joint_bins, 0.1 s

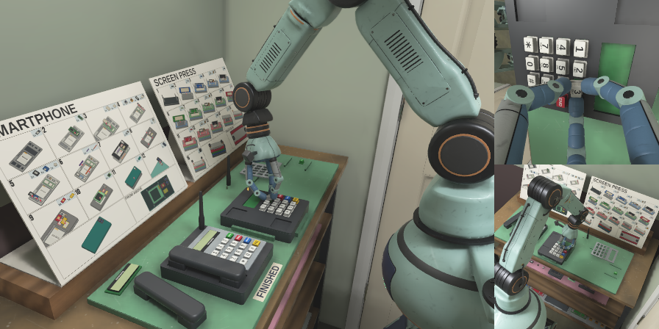R joints 15 29 109 11 54 10, 371 -69 61, -28 20 -94, 79 -51 -34, 13, tips 0 -15 147, 12 7 147, -12 7 146. Torso joints 282. Base. Camera 159 755 526, 29 -86 -41, -95 -32 2

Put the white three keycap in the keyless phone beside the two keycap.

128 129 126 128 129 128 0 128 128 128 128 128 128 128 128 128 128 128 128 128
